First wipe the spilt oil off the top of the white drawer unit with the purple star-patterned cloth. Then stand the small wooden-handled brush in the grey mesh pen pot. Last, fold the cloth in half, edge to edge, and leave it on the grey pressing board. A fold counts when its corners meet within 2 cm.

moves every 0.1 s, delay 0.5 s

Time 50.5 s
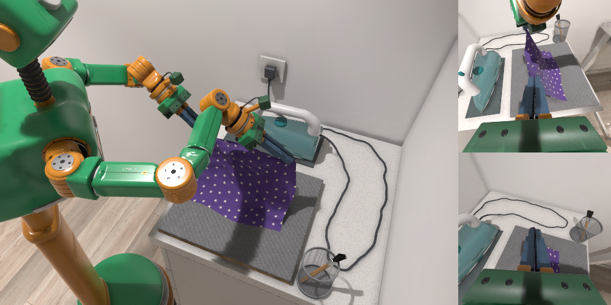C547 R539666404578561486482501402002e475640364 L490666425571561466456500410002e430663481

R489513474500500500500 L488512473500501500500
R488517471500500502500 L488515472
R487518472 L487516473501503501500
R487518473500501502500 L486517473501504502500
R486519474500501503500 L486517474500504502500
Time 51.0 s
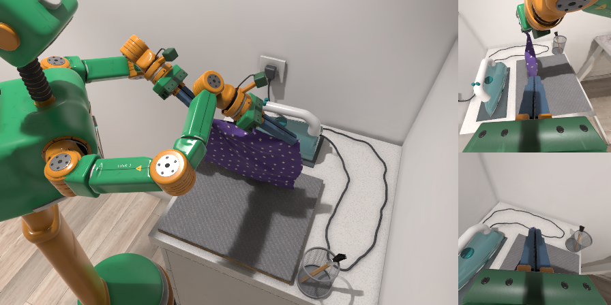C547 R539652403582557490488500401002e474633363 L489653424574557464456500410002e433654480

R486520474500501503500 L486518474500505502500
R487521474500501503500 L486519475501505502500
R488521475500500503500 L487519476501505502500
R488521477500500503500 L488519477500505502500
R489522478500501503500 L489521478500505502500
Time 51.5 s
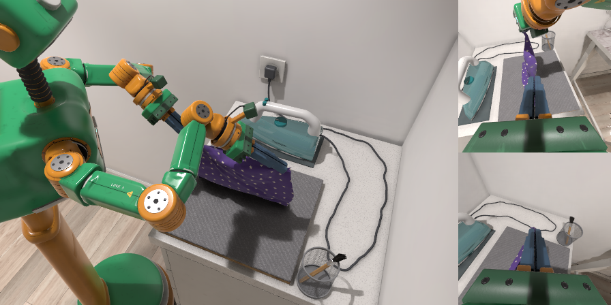C547 R533661388581558491488500401002e470638348 L483662409572559462453501412002e436657472

R490523481500501503500 L490522481501504502500
R492525485 L491524486501503502500
R495528493500500502500 L494527493
R497527500500500502500 L497527499501502501500
R499517502500500502500 L499518502
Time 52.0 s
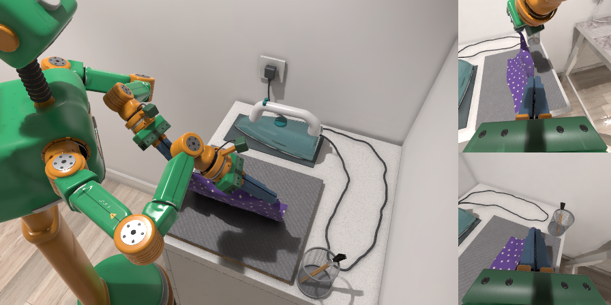C547 R527672375579561491489500401002e462643334 L477672395566561457446500416002e437661465

R499506501 L499506502500500501500
hold
hold
hold
hold
